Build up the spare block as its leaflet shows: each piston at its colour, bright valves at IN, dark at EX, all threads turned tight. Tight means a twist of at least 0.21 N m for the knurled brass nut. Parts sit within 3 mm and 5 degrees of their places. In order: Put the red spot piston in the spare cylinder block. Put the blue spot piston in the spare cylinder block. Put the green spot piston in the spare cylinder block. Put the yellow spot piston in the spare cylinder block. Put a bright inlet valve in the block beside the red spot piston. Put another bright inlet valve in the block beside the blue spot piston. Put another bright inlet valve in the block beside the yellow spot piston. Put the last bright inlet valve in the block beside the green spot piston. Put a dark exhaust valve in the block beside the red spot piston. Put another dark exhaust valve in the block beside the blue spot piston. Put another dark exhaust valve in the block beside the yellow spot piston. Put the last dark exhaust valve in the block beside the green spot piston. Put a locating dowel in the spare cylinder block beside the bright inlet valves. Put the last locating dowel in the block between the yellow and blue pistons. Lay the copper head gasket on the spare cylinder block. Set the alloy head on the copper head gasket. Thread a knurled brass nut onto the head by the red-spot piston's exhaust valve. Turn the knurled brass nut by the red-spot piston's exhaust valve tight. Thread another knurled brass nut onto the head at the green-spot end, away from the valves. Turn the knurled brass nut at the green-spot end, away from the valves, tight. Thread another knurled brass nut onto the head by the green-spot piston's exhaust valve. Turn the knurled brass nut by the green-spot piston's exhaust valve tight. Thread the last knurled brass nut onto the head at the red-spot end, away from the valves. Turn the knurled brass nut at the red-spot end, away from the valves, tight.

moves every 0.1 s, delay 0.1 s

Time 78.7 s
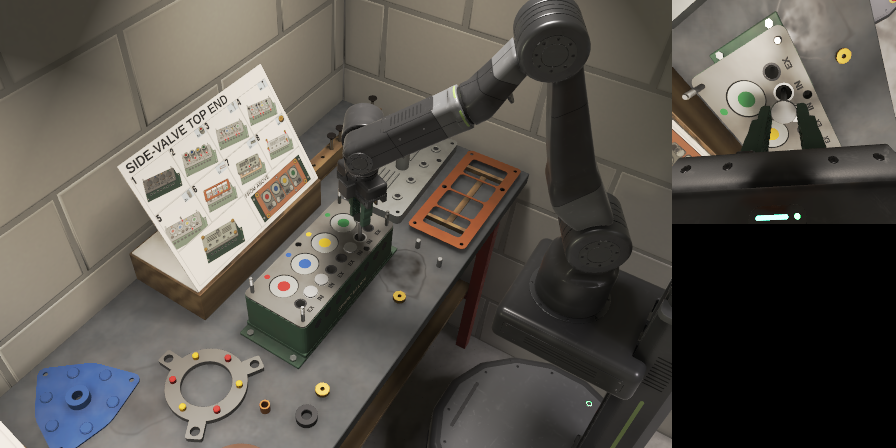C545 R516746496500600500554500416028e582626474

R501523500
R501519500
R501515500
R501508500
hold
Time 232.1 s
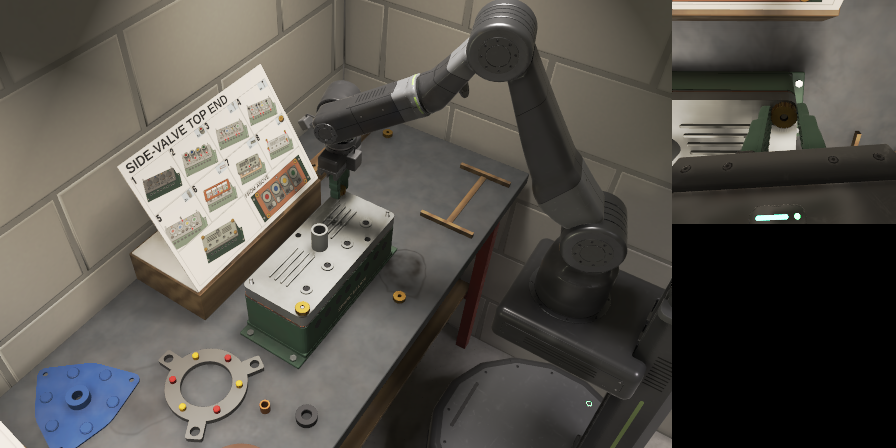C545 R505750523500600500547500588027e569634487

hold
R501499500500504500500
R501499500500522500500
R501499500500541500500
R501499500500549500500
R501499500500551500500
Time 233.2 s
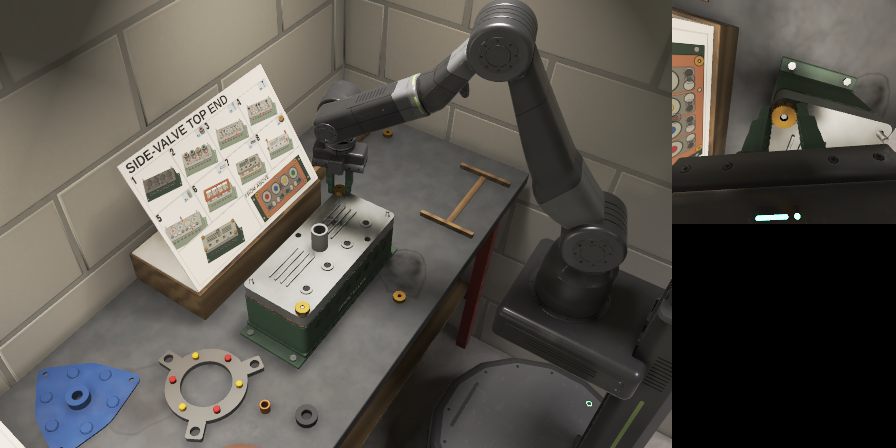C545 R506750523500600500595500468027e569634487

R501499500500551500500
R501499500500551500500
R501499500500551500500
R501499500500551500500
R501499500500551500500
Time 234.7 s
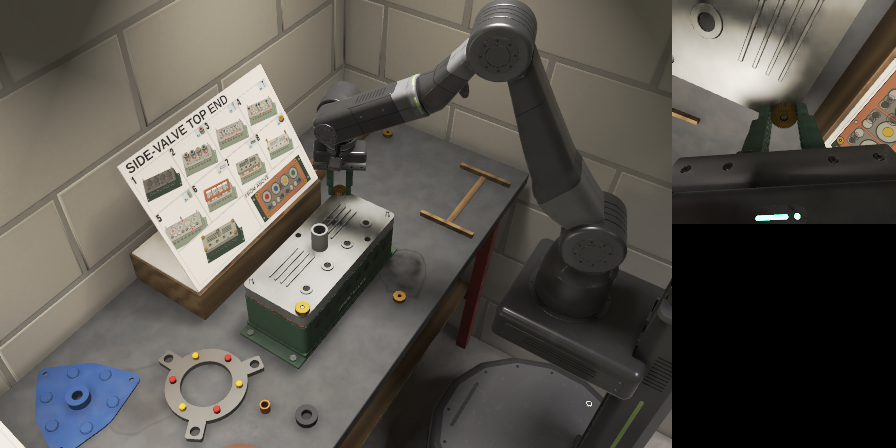C545 R506750523500600500401500512027e569634487

R501498500500551500500
R501498500500551500500
R501498500500551500500
R501498500500551500500
R501498500500552500500
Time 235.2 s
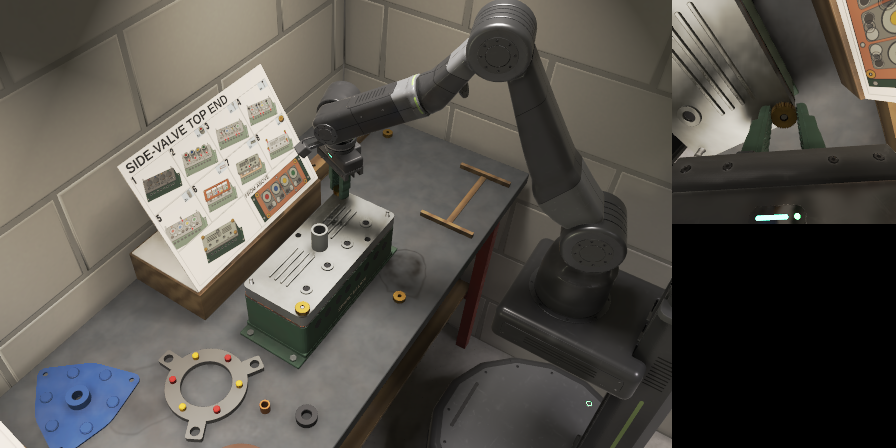C545 R505751523500600500453500589027e569634487

R501498500500548500500
R501498500500530500500
hold
hold
hold
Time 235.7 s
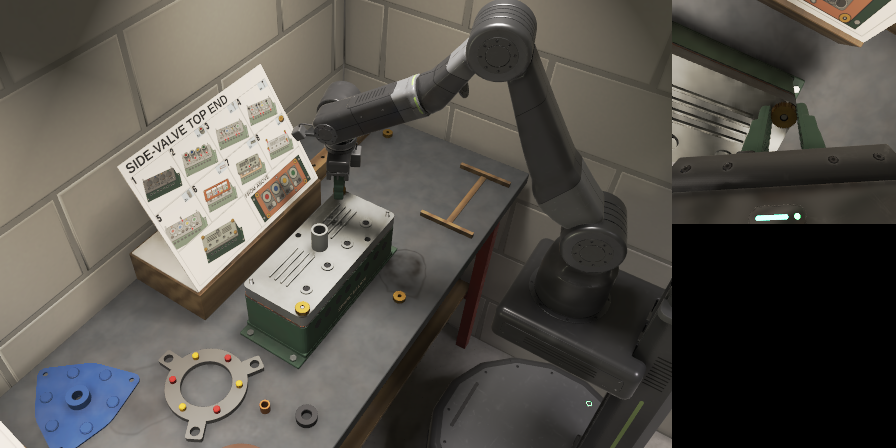C545 R505751523500600500508500600027e569635487

hold
hold
R502497500
hold
hold
R502496500500500500510
R502496500500500500508
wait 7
R500501500
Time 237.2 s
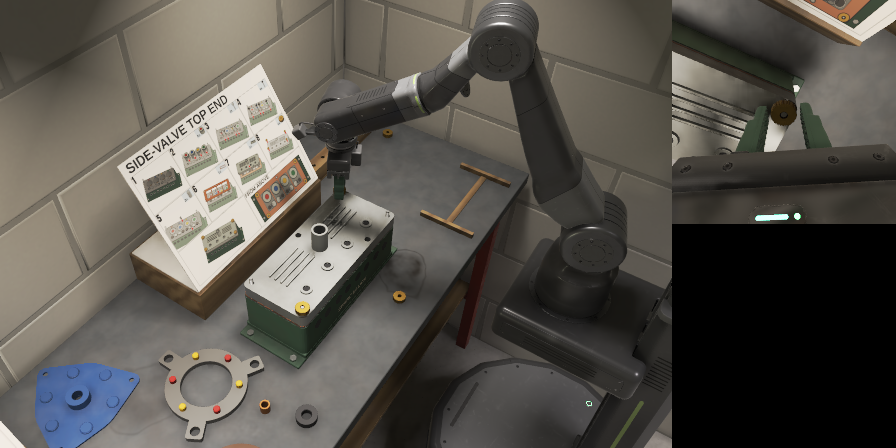C545 R506750523500600500508500600035e570634487

R500501500500488500500
R501500500500468500500
R501499499500454500500
R501499499500449500500
R501499500500449500500
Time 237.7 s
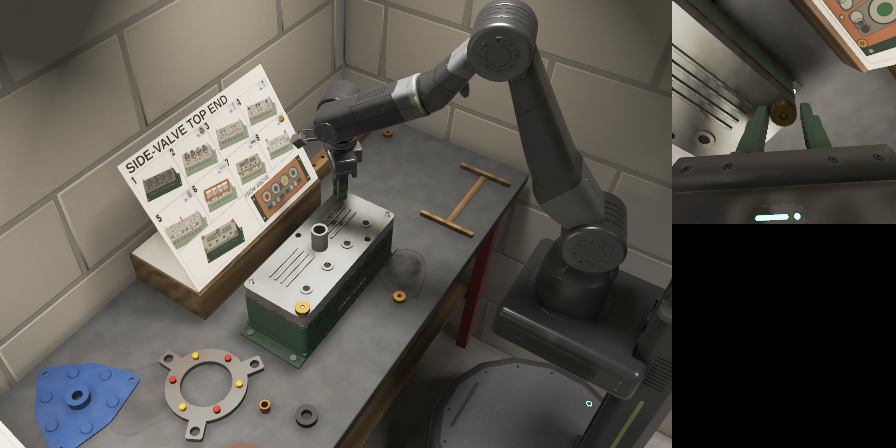C545 R506750523500600500467500594035e570634487

R501499500500449500500
R501499500500449500500
R501499500500449500500
R501499500499449500500
R501499500499448500500
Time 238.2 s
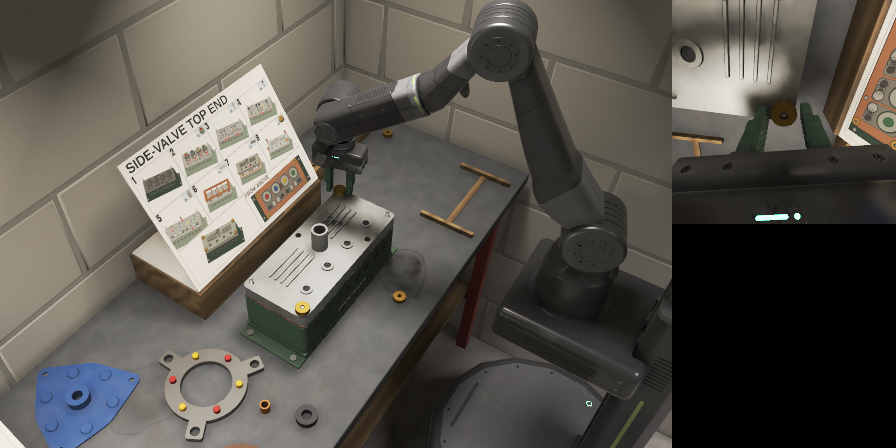C545 R506750523500600500403500525035e570634487

R501500500500448500500
R501500500500449500500
R501499499500449500500
R501499500500449500500
R501499500500449500500
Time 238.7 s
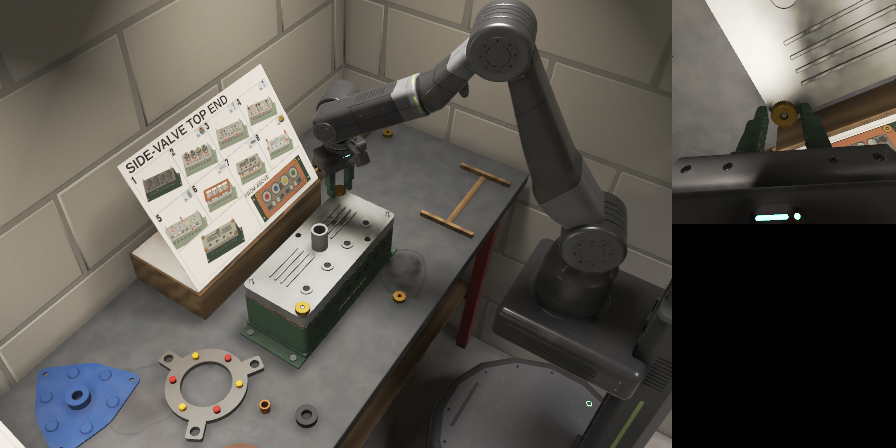C545 R506750523501600500425500433035e569634487

R501499500500449500500
R501499500500449501500
R501499500500449500500
R501499500500449500500
R501500499500449500500
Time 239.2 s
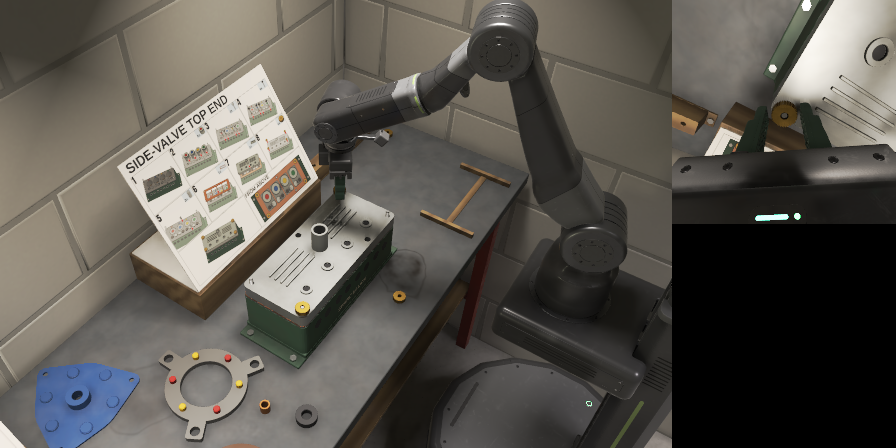C545 R506750523500600500513500401035e570634487

R502499500500449500500
R501499500500448500500
R501499500500448500500
R501499500500449500500
R501499500500449500500
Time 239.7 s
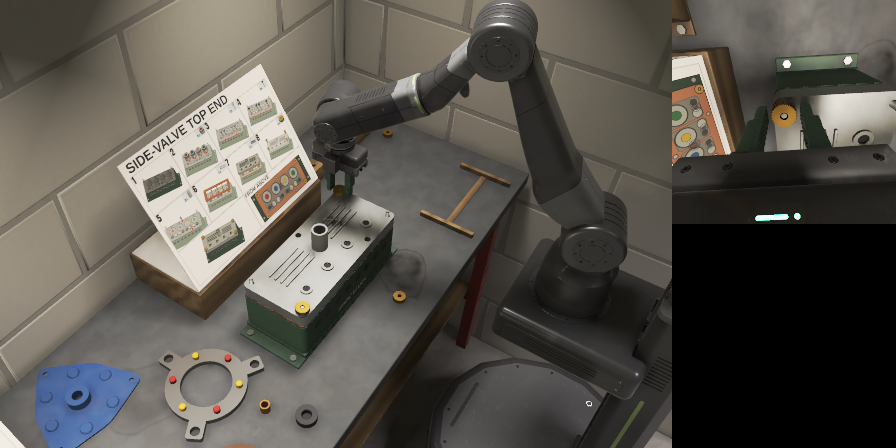C545 R506750523500600500590500456035e570634487

R501499500500449501500
R501500499500449501500
R501499499500449500500
R501499500500449500500
R501500500500449500500
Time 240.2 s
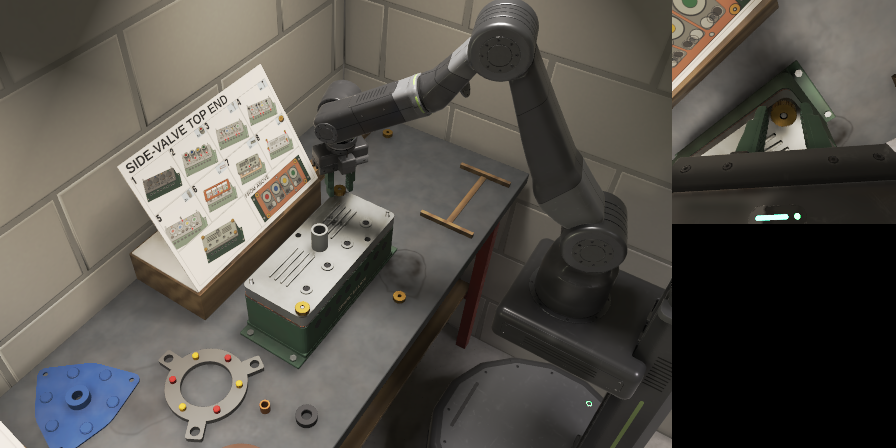C545 R506750523500600500587500549035e570634487

R501500500500460500500
R501499500500481500500
hold
hold
hold
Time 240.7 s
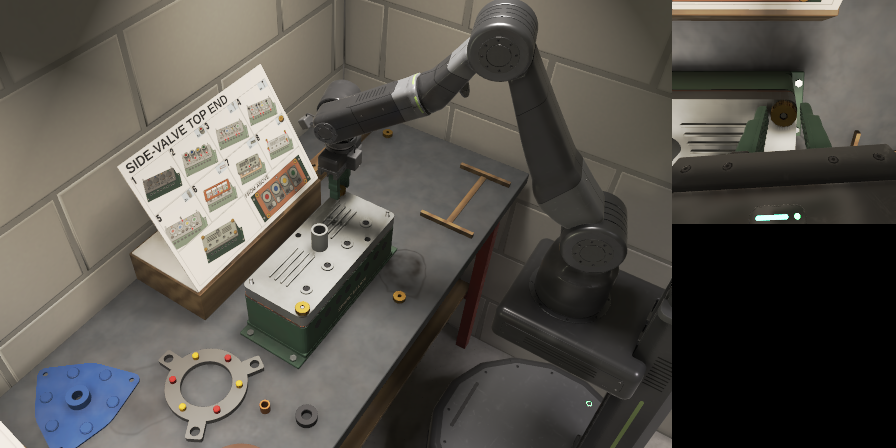C545 R506750523500600500548500588035e570634487

hold
hold
R501500499
hold
R501500500
hold
hold
R501499500500500500465
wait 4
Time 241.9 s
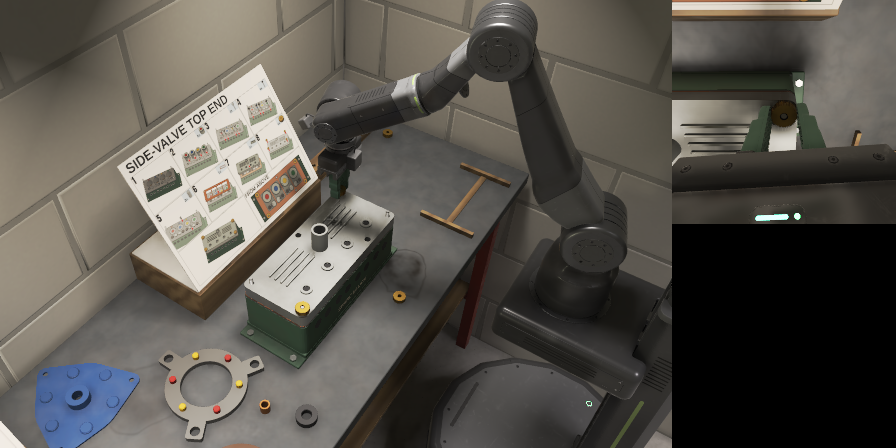C545 R506750523500600500548500588027e569634487

hold
R501500500500503500500
R501500500500521500500
R501500500500541500500
R501500500500550500500
R501500500500552500500
